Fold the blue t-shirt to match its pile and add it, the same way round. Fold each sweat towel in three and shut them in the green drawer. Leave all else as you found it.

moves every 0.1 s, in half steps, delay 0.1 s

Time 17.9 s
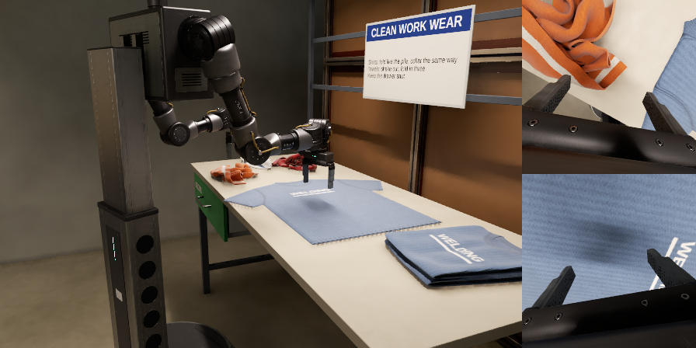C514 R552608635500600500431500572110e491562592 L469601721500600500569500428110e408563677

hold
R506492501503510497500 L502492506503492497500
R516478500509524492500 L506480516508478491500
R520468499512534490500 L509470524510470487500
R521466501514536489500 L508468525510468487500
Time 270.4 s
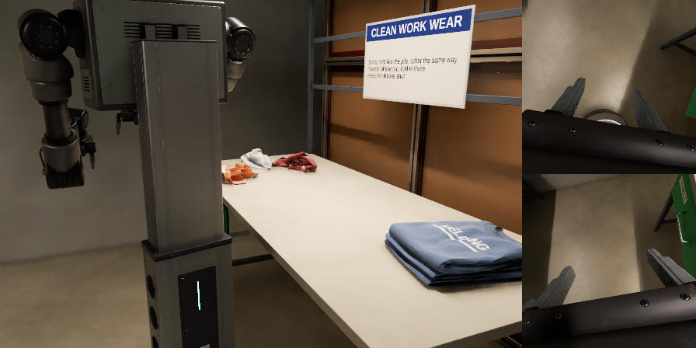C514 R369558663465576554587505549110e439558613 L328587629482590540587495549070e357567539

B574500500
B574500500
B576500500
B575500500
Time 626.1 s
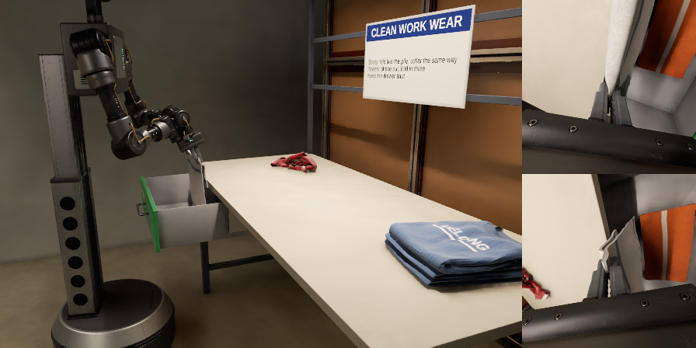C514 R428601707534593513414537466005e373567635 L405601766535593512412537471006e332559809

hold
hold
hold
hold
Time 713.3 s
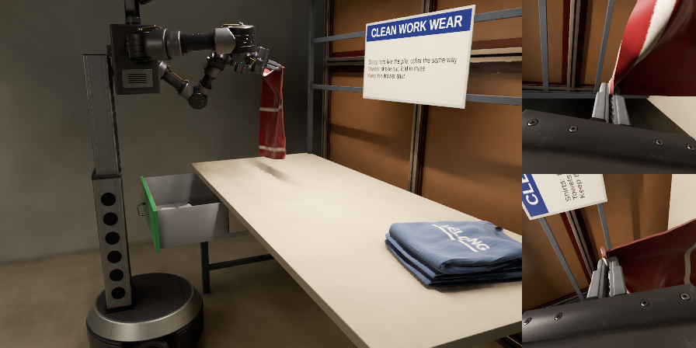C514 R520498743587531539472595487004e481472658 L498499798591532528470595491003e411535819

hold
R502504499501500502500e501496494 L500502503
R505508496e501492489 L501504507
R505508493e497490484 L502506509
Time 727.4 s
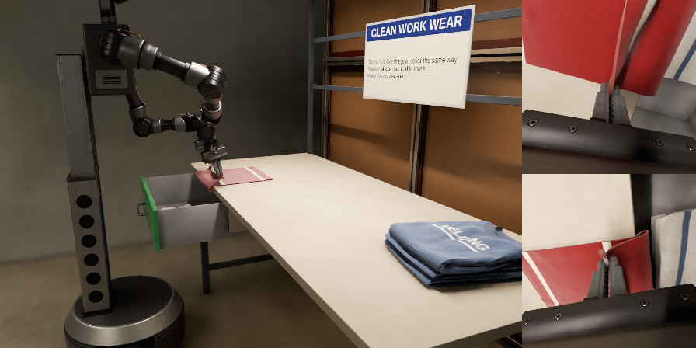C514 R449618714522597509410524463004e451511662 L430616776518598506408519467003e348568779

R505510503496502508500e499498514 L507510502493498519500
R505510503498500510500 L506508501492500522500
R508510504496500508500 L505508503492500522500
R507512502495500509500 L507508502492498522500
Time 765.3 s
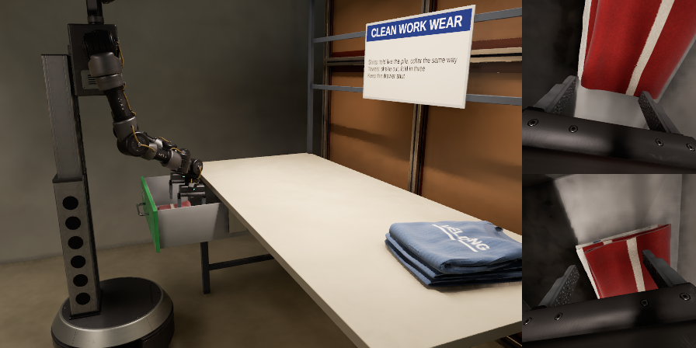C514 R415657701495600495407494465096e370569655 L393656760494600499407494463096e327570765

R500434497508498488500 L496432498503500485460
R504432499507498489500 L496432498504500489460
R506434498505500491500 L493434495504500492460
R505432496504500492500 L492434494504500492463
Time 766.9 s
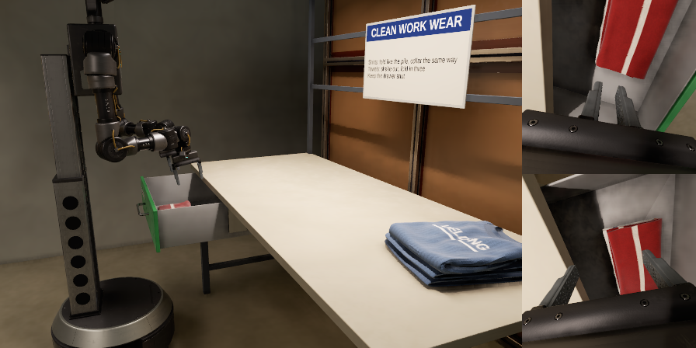C514 R417619699516599506408517464096e353571643 L387621755516598507408517464015e310570785

R509474482504500489500 L455498462504500486500
R512474483504500489500 L455498462503502487500
R512474483504500489500 L457498460503502487500
R510474484504500489500 L457498460504500489500
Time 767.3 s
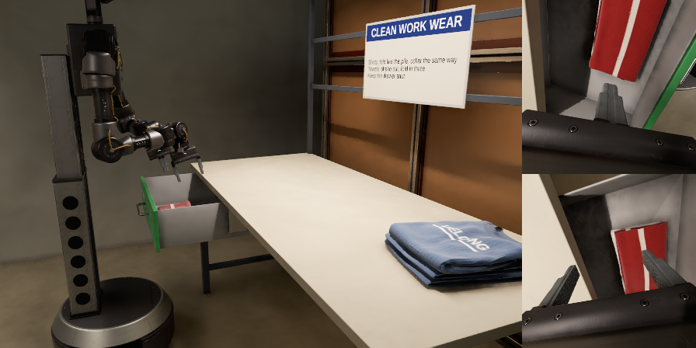C514 R419614695523597509410525465096e351571639 L378620747526596510410528465000e317565803

R510474484504500489500 L455496462504500489500
R510474484505500491500 L454496460504500489500
R510476481504500492500 L454500460504500489500
R507478484504500492500 L452510461505500488500
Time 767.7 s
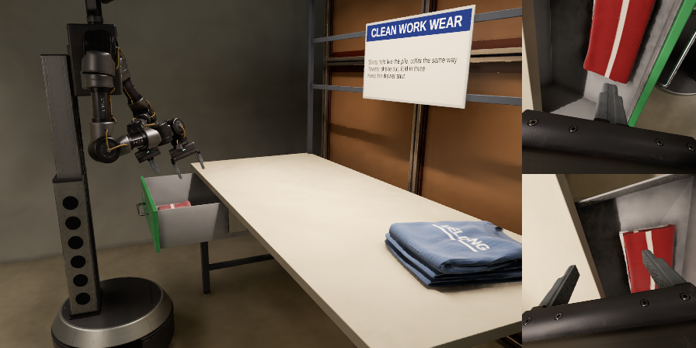C514 R421608692530595512412533466096e350570634 L368620739535593513414537466000e340558809

R509482482501500492500 L448522462505500488500
R507484481502500493500 L448528462505500488500
R509484480502500493500 L448530462504500489500
R507484481503500495500 L449528464504500489500
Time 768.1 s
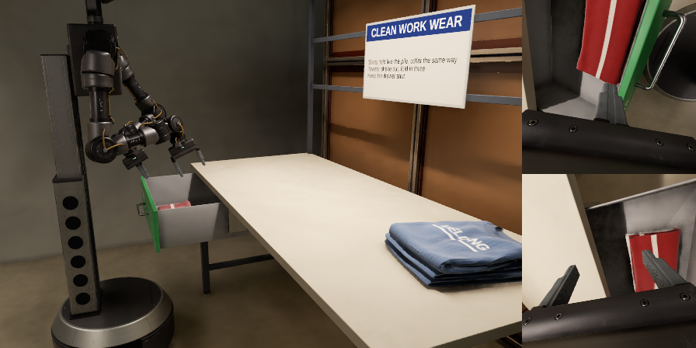C514 R423605688535593513414537466096e348570630 L359624733542589517417545468000e356555796

R509484482502500493500 L452530467504500489500e488522432
R505488488e492498491 L469538479504500492500e477520454
R505494491500500497500e498498488 L488548492503500495500e478516474
R503496495502500499500e493498495 L502552499502500496500
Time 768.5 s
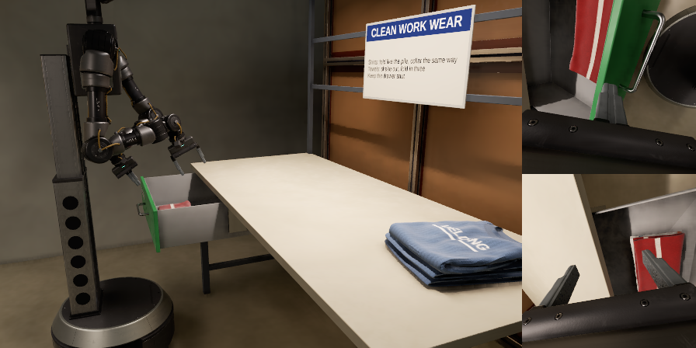C514 R424602685539591515415541467096e345570630 L350632726550584519421554469000e355559782

R505496493500500497500e495500494 L503552503500500497500
R504496492502500496500e496498495 L501554502500500497500
R502496493e495500497 L500550500502500496500
R501498494e496500498 L499530498
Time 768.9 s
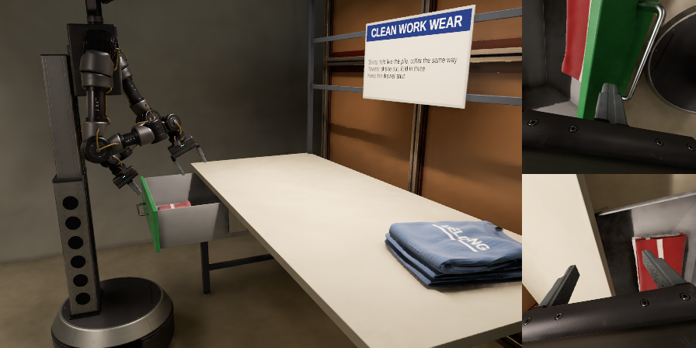C514 R425601684540590516416543467096e343570629 L351642726552583520423556470000e353561777

Re500500500
Re503498497 L500500500
Re503500497
Re503500500
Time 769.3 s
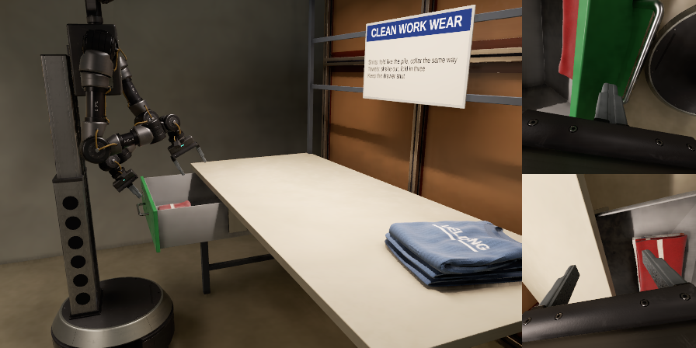C514 R425601683540590516416543467096e343570629 L350646726553582521424557470000e352562775

Re503500500
Re503498500
hold
L505500503
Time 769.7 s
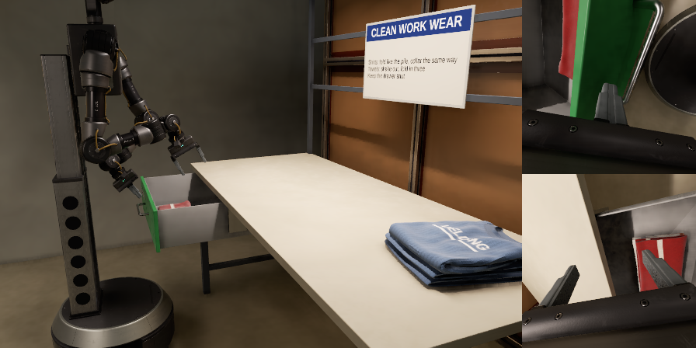C514 R425601683540590516416544467096e343570629 L351646726553582521423557470000e352562775

L512500505
L515500506
L515500506
L515500506
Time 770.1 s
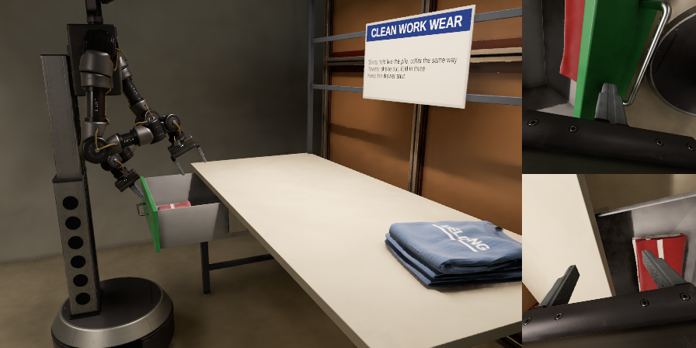C514 R425601683540590516416543467096e342570629 L353646727553582521423557470000e353561776

L516500507
L516500507
L523500509502500499500
L527500511
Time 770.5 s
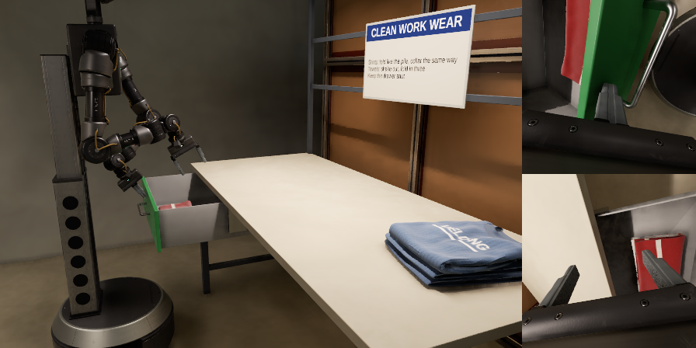C514 R425601683541590516416544467096e342570629 L356646728553582520423557470000e354560778

L531500513
L536500515502500496500
L537500516
L540500517
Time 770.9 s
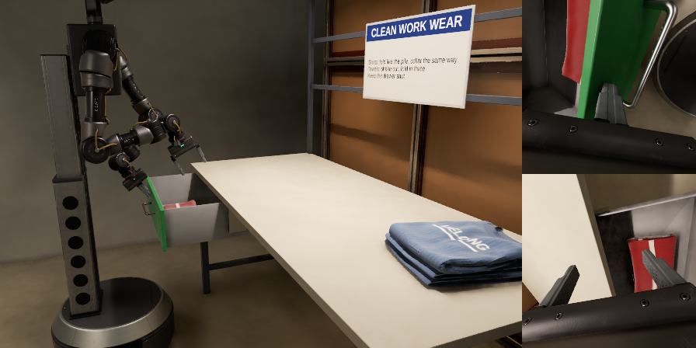C514 R425601683540590516416544467096e342570629 L362646731554582521424558471000e356559780

L542500517502500496500
L547500519
L548500520502498496500
L551500520
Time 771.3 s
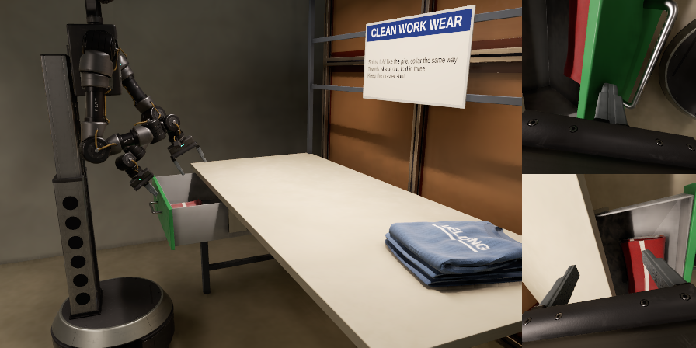C514 R425601683540590516416544467096e342570629 L370646734555581521425559471000e359557782

L551500520502500496500
L549500522
L548500520502500496500
L549500522
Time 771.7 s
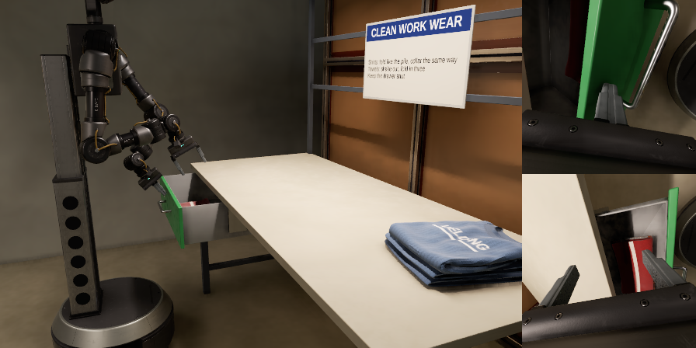C514 R425601683540590516416544467096e342570629 L378646737556580522426560472000e362555785

L549500522502498496500
L549500522
L549500522502500496500
L549500522502500496500
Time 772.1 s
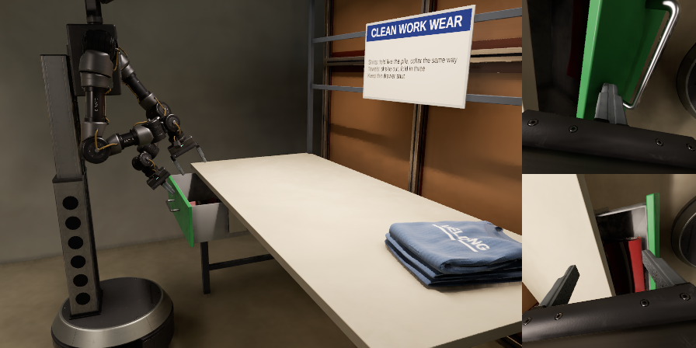C514 R425601683540590516416544467096e342570629 L388646741558578523427562472000e364553787

L549500522
L549500522502498496500
L548500520
L545500520502500496500
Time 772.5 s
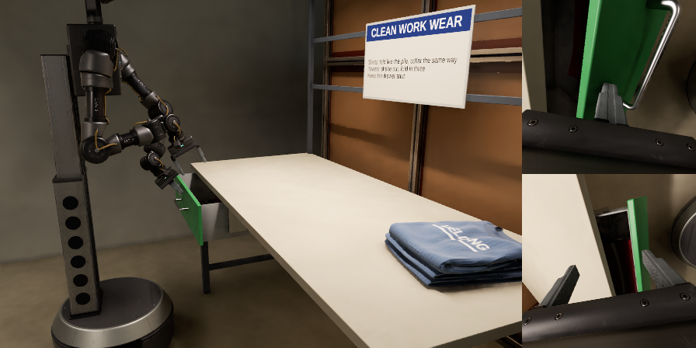C514 R425601683540590516416544467096e342570629 L398646745560577523428564472000e367550788

L545498520
L542498520502500496500
L538498518
L534498516
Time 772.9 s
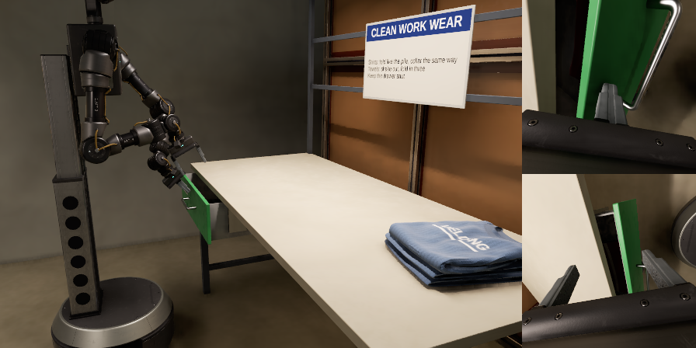C514 R425601683540590516416544467096e342570629 L405646748561576523429565473000e369549789

L530498514
L529498513502498496500
L526500512
L522500511
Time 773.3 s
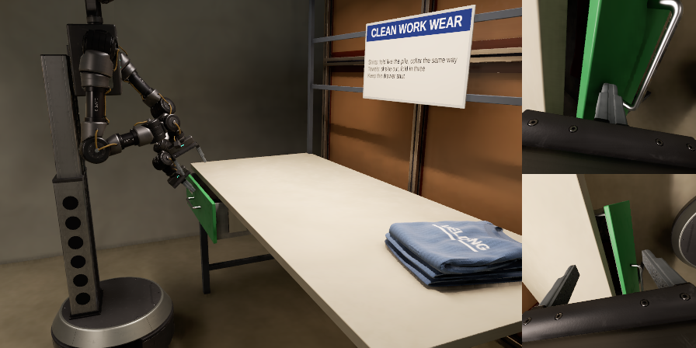C514 R425601683540590516416544467096e342570629 L412646750562575524430566473000e370548789

L518500509502500499500
L511500507
L507500505
hold
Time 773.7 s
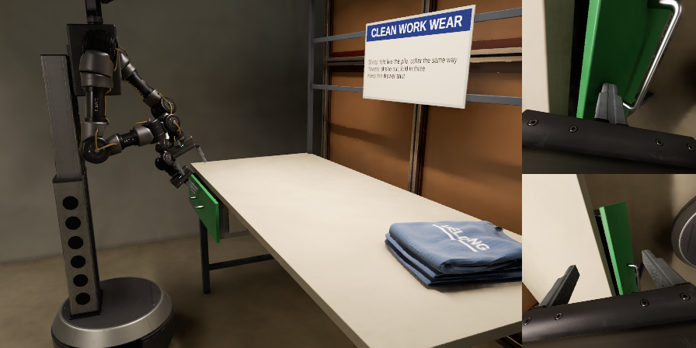C514 R425601683540590516416544467096e342570629 L414646751562575524430567473000e370547789

hold
L505500503
L509500505
L511500507
L511500507
L511500507
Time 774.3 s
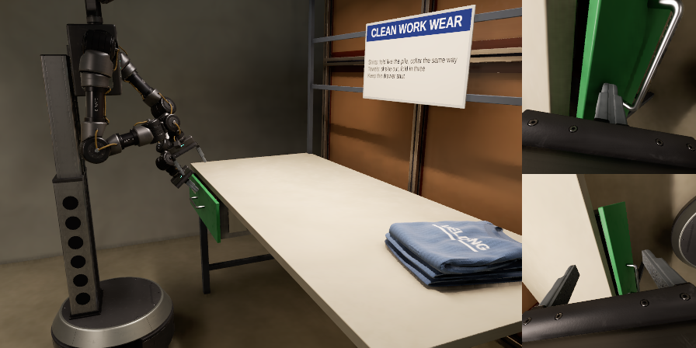C514 R425601683540590516416544467096e342570629 L415646751562575524430567473000e371547789

L514500507e507494496
L514500507
L512500508
L511500507
